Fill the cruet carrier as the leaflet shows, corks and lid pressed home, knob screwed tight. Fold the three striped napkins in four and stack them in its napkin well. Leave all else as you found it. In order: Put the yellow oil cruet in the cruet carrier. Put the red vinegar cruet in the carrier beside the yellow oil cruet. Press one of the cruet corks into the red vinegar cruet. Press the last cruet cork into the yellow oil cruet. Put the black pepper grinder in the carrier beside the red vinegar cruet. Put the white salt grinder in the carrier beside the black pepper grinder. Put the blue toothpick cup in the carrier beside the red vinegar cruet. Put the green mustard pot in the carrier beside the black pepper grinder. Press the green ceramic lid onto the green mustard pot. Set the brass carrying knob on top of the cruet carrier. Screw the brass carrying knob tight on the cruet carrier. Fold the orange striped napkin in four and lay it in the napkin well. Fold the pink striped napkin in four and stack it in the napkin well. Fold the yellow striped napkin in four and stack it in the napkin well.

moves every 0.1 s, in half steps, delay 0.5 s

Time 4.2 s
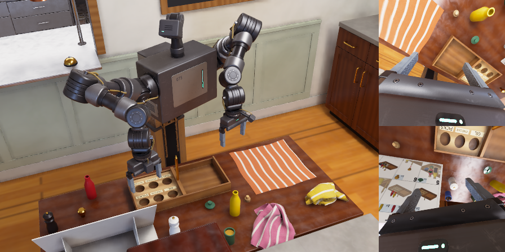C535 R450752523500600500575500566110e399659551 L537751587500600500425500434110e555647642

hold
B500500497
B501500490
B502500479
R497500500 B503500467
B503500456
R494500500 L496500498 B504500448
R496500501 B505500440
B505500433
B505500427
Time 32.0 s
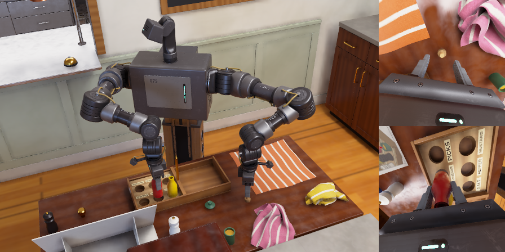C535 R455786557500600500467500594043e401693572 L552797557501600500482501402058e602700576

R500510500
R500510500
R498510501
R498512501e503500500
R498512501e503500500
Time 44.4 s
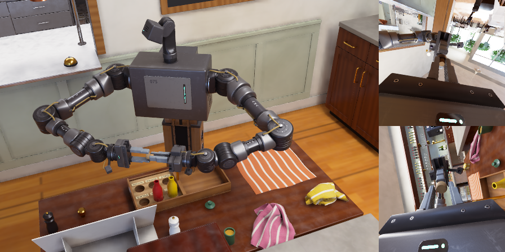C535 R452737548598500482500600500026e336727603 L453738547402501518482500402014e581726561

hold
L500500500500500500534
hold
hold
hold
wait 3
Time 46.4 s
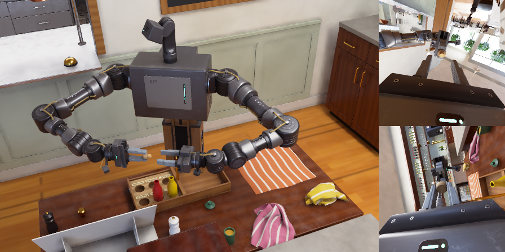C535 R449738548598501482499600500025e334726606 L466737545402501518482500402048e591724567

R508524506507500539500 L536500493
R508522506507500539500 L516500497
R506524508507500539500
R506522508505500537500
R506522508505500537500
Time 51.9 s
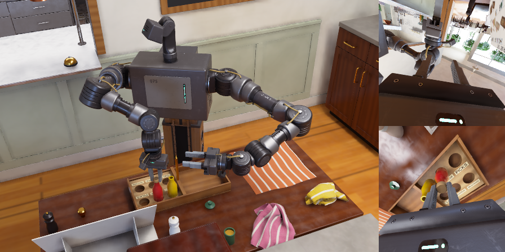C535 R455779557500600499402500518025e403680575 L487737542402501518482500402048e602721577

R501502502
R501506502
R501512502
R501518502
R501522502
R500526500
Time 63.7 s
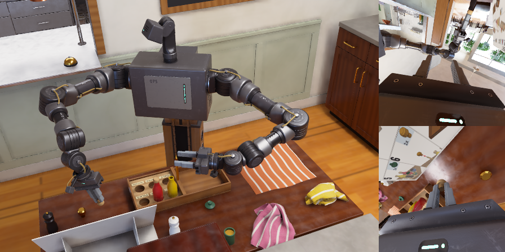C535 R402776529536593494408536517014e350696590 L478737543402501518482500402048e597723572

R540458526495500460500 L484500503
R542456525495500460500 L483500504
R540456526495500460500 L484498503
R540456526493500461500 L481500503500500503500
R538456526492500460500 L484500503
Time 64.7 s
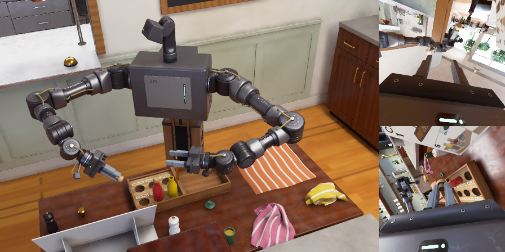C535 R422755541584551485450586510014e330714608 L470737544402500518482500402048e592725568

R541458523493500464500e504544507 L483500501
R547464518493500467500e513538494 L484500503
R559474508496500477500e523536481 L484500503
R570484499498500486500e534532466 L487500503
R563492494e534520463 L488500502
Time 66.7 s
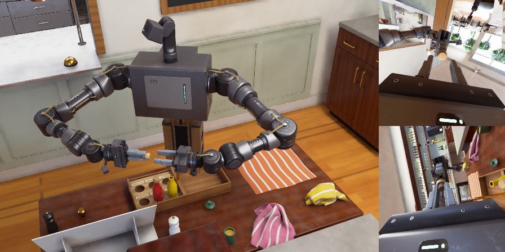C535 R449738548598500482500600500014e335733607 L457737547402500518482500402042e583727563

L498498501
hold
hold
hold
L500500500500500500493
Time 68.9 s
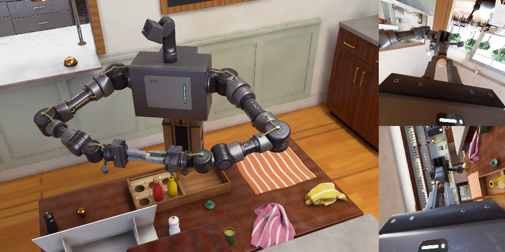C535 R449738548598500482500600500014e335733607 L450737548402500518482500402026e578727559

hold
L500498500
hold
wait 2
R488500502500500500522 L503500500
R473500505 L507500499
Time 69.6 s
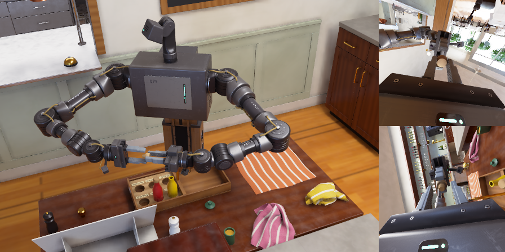C535 R449738548598500482500600500048e335733607 L450737548402500518482500402026e578727559

R447500508 L512500498
R425498514 L516500500
R409498517 L517500499499500498500
R405500515 L518502500499500496500
R410504508503502503500 L517506501498500488500
R419508501506504508500 L515512505497500481500
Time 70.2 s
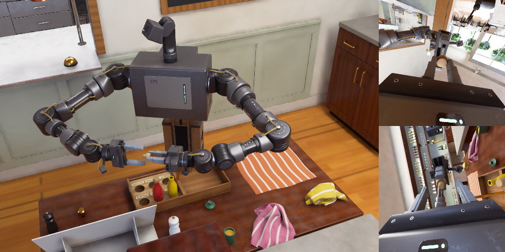C535 R444738549598500482500600500070e332733610 L451737547402500518482500402026e579727560

R430516489511508517500 L511516509496500474500
R439522481515512524500 L508518512495500470500
R444526474519514529500 L506520513494500465500
R444526471520514530500 L508522512494500465500
R447526472520514530500e495454494 L508520512494500465500
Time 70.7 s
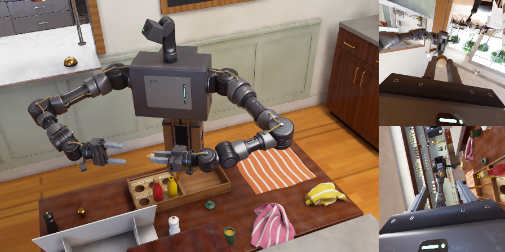C535 R423738552598503481498600502070e323729624 L455739547402507518482500402026e582723561

R446528470520516530500 L509520511494500465500
R445528473520516530500 L510520512494500465500
R444526474520516530500 L510518512494500465500e481440490
R444526474520516530500 L510520512494500465500e475440489
R444526474520514530500 L509518513494502465500e467440489
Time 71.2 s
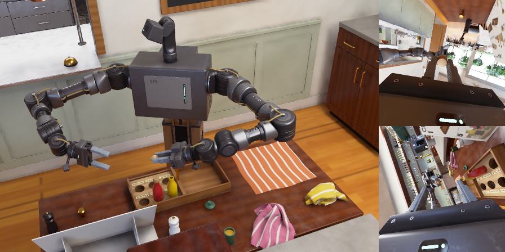C535 R409744546592527473478596518070e320720627 L457743550407533517482500402026e582712560

R443528473522514532500 L510520512494500465500e467448489
R443526473522514532500 L512518511494500465500e463446490
R443526473520516530500 L513518512493500467500e458448491
R442528475520516530500 L513518512494502468500e455444494
R442526475520516530500 L512518514496500467500e449448493
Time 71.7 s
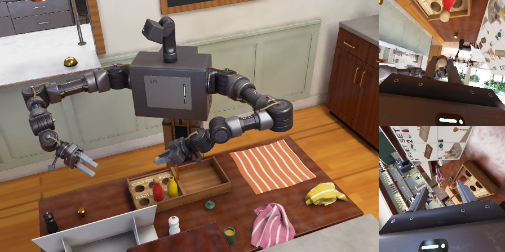C535 R395751540579553468460583538070e321711624 L459748553420558515482500402026e576699558

R441524477520516530500 L512516511494500465500
R442524475520514530500 L512516511494500465500
R441524477520514530500 L513516510494500465500
R441524477520514533500 L515516511494500465500
R442524478520516533500 L515514511494500465500
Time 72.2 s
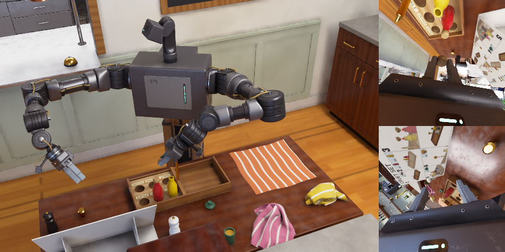C535 R381757534560575471448563557070e325702616 L462753556438578511482500402026e566686556

R442522478520516530500 L515514511493500467500
R442524478520516530500e564468443 L515514511494500468500
R439524478520516530500e573468441 L514514514496500467500
R442522478520514530500e582482436 L513514512496500467500
R443524480520514530500 L513516510494500468500
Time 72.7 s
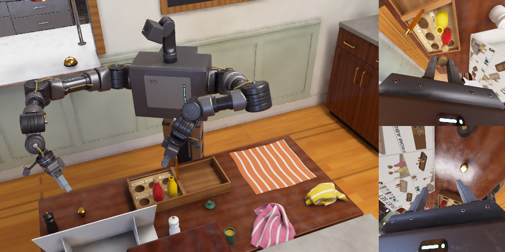C535 R367763529536591480443539572070e335695604 L466756558463593507482500402026e552676555

R448530482518514527500 L513522510495500470500
R460542484512510521500 L509538508496500477500
R475554489507506515500 L507548505498500486500
R488554495505502509500 L503548503
R496542498 L501536502
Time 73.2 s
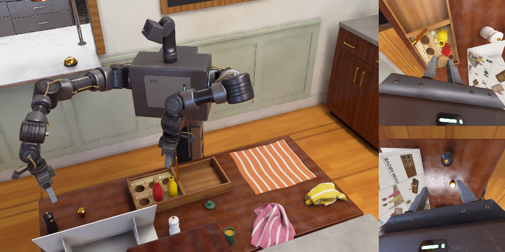C535 R352768524511599493447512584070e352690589 L469760561489599502482500402026e534668557

R500522500 L500520500
hold
hold
R500500500
hold
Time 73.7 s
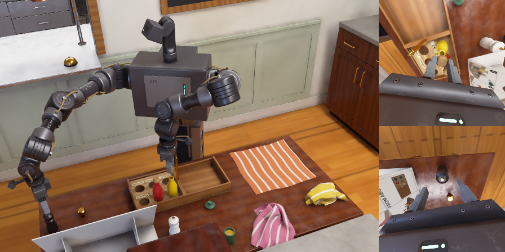C535 R346779522500600500451500587070e364699581 L470769562500600500482501402026e525672555

hold
hold
L501500502500500500490
L501502502
L500506500
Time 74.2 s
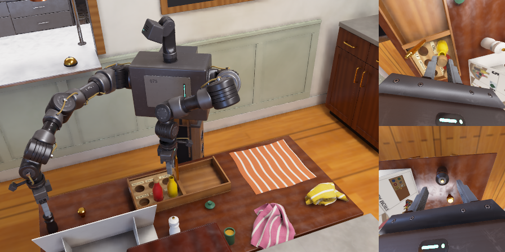C535 R346780522500600500451500587070e364700581 L470770562500600500482500402026e525673555

L500510500
L500510500
L500510500
L500508500
L500508500
L500508500
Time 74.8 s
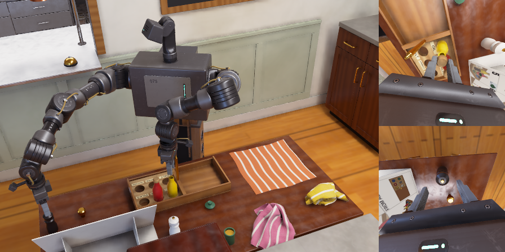C535 R347780522500600500451500587070e364700581 L470771562500600500482500402025e525674555

L500510500
L500510500
L500510500
L500510500
L500510500
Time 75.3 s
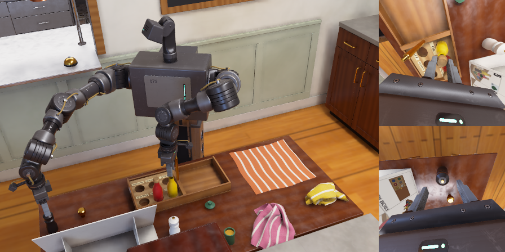C535 R346780522500600500451500587070e364700581 L470774562500600500482500402025e524676554

L501510502e494500502
L501510502e494500502
L501508502e496502501
L500508500
L500508500
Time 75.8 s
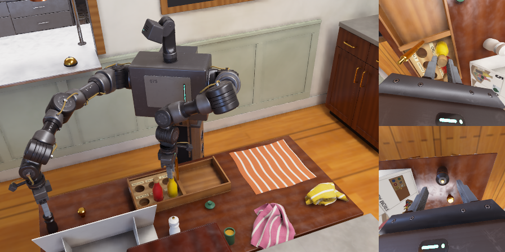C535 R346780522500600500451500587070e364700581 L470776562500600500482500402025e524678553

L500510500
L500510500
L503512500
L502500499
hold
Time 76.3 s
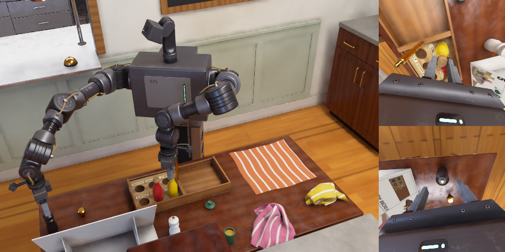C535 R346780522500600500451500587070e364700581 L470778562500600500482500402025e523678553

hold
hold
L501500502
hold
L500504500
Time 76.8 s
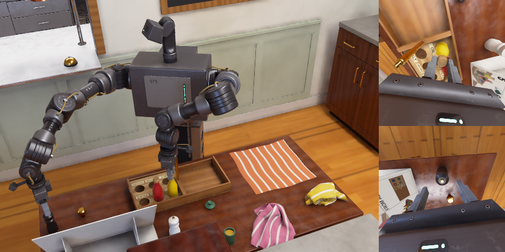C535 R346780522500600500451500587070e364700581 L470778562500600500482500402025e523678553

L500508500
L501514502
L503520500
L503524500
L502528499
hold
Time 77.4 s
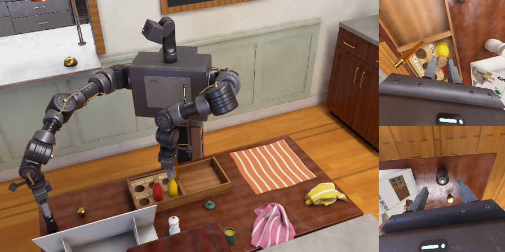C535 R346780522500600500451500587070e364700581 L470778562500600500482500402025e523678553

L504528499
L504528499
L504528499
L503528500
L503528500
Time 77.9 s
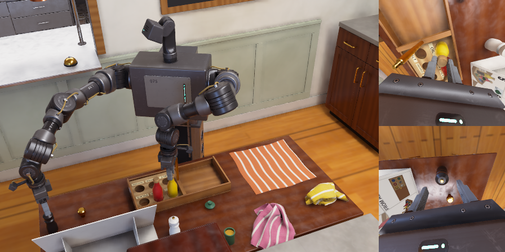C535 R346780522500600500451500587070e364700581 L470779562500600500482500402026e523679553

L504528499
L504528499502500499500
hold
hold
hold
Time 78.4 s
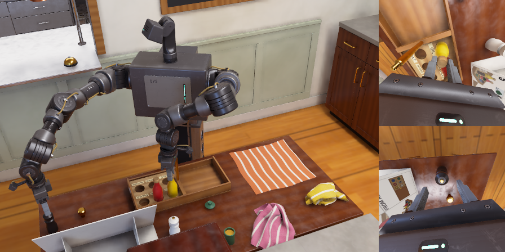C535 R346780522500600500451500587070e364700581 L470780562499600500482500402025e523680553

L502506499
L503510500
L503506500
L503502500
L503500500
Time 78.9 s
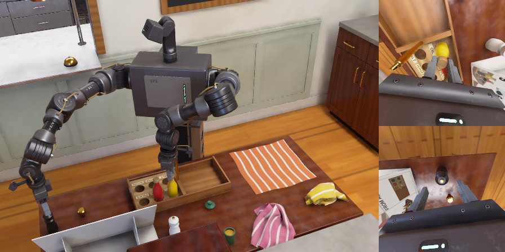C535 R346780522500600500451500587070e364700581 L470780562500600500481500402025e523680553

hold
hold
hold
L500500500500500500523
hold
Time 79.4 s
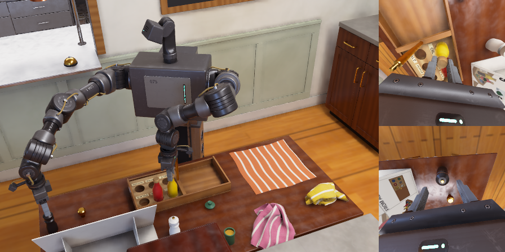C535 R346780522500600500451500587070e364700581 L470780562500600500482500402025e523680553

hold
hold
hold
hold
R500504500 L501492502
R500510500 L501484502
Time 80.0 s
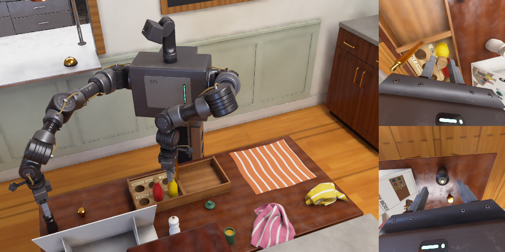C535 R347780522500600500451500587070e364700581 L470780562500600500482500402047e523680553

R501518502 L500466500
R500526503 L502454499
R498532501 L503450497500496500500
R498534501 L506456498499490498500
R500532500 L510468494500480500500
R500534500 L516480491500472500500
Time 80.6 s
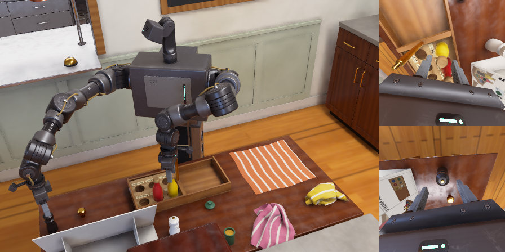C535 R346781521500600500451500587070e364701581 L470778562500600500482500402048e524678553

R500534500 L522490489500466500500
R500534500 L522494489500464500500
R500532500 L522494489500464500500
R498530501 L521496490500466500500
R501524502 L516496491500472500500
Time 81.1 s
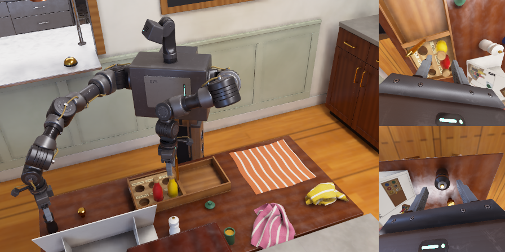C535 R346789522500600500451500587070e364706580 L472768561500600500490500400048e528672555

R500514500 L510498494502482499500
R500506500 Le500494503
L503500500499496498500
hold
L501500502500500500500
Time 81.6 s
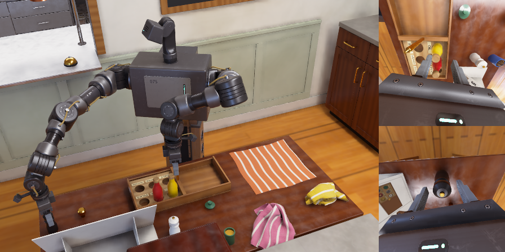C535 R346797522500600500451500587070e364711580 L477767558500600500519500402048e533672555

L500500500
hold
hold
R500500500500500500496
hold
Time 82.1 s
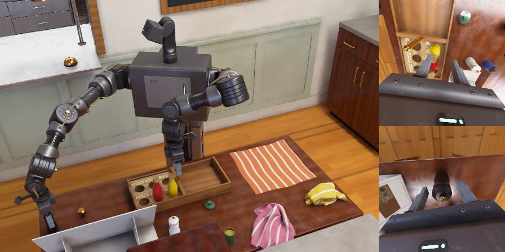C535 R346798522500600500451500587070e364712580 L478766558500600500525500403048e533671555

hold
R501500502500500500496
hold
R500500500500500500496
hold
